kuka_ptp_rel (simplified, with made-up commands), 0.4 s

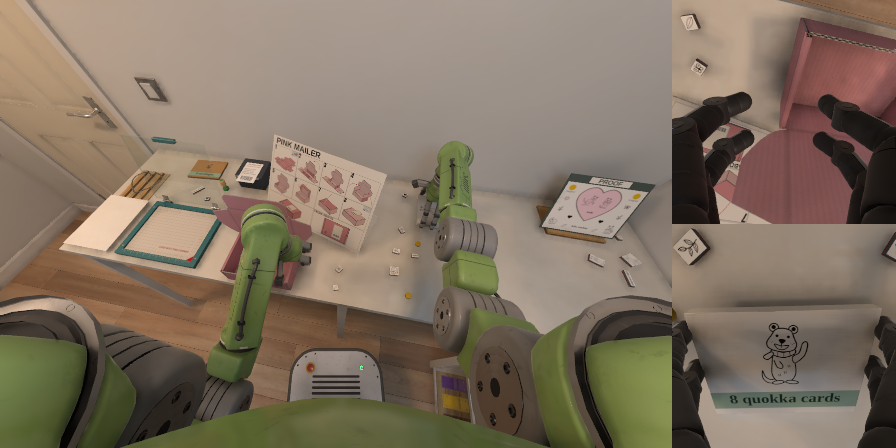R joints 15 35 35 24 38 -114 35, 636 -348 54, 0 0 -100, 98 -21 0, 126, tips 19 -78 144, 18 77 144, -18 77 144, -18 -78 143. L joints -16 -52 80 96 51 -141 -22, 392 128 150, 26 0 -96, 1 100 0, 53, tips 18 35 147, 18 -34 147, -18 -35 147, -18 35 147. Torso joints 739. Base. Head 0 56. Camera 105 -1 734, 56 0 -83, 0 -100 0

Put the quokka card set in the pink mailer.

R: PTP_REL {A1 -2.26, A2 -21.82, A3 16.40, A4 18.90, A5 2.32, A6 -8.17, A7 -1.69}
R: GRIP(124.3)
L: PTP_REL {A1 -0.01, A2 0.65, A3 -1.33, A4 0.82, A5 0.14, A6 -0.20, A7 0.14}
L: GRIP(53.6)
SET_torso({t1 2.3})
